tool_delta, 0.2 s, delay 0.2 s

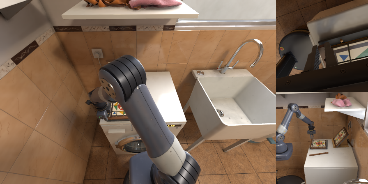R -208 665 368, 0 100 0, -3 0 100, 15. Base. Camera 711, 0 75 67, 100 0 0

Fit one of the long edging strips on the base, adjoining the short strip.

R500500509500500500494 B500500500
